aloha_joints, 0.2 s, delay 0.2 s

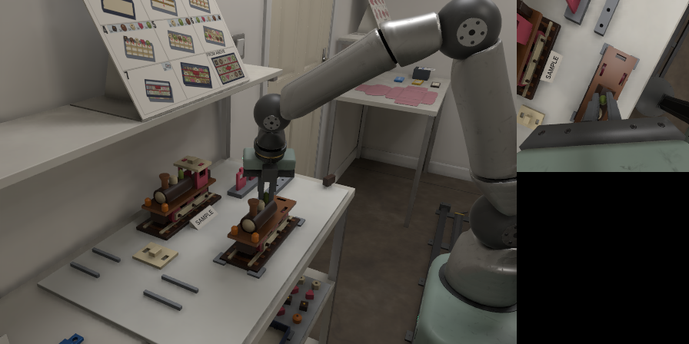R joints -23 18 -10 108 -15 51 83, 520 68 136, 13 -23 -97, -87 -50 0, 13. Torso joints 454. Base. Camera 165 837 591, 40 -81 -43, -89 -46 4
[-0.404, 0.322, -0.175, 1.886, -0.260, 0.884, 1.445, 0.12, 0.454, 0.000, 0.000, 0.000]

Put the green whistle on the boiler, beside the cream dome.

[-0.404, 0.328, -0.175, 1.891, -0.261, 0.872, 1.448, 0.08, 0.454, 0.000, 0.000, 0.000]
